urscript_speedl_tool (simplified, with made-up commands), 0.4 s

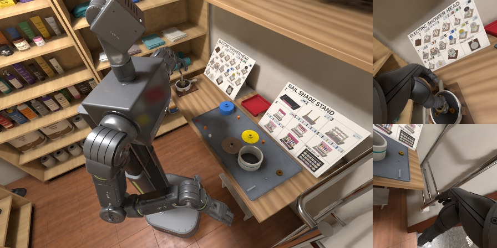R 38 786 205, 0 100 0, 96 0 -27, 81, tips 13 -10 103, 18 89 104, 3 90 105, -11 90 102, -24 88 86. L -104 734 1140, 10 99 -12, -75 0 -67, 32, tips 13 -16 105, 20 -61 105, 5 -61 106, -8 -34 56, -18 -33 50. Base. Camera 925, -8 75 65, 99 11 0

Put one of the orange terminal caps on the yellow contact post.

right: speedl(in_tool([0.000, 0.000, 0.000, 0.00, 0.00, 0.00]), a=5)
right: rq_move(0)
right: set_thumb([0.000, 0.000, 0.000])
right: set_index([0.000, 0.000, 0.000])
right: set_middle([0.000, 0.000, 0.000])
right: set_ring([0.000, 0.000, 0.000])
right: set_little([0.000, 0.000, 0.000])
left: speedl(in_tool([0.196, 0.042, 0.042, -0.06, -0.25, 0.91]), a=5)
left: rq_move(175)
left: set_thumb([0.000, -0.005, 0.000])
left: set_index([0.000, 0.006, 0.001])
left: set_middle([0.000, 0.007, -0.001])
left: set_ring([-0.002, 0.000, -0.001])
left: set_little([0.000, 0.003, 0.000])
set_base([0.000, 0.000, 0.000])
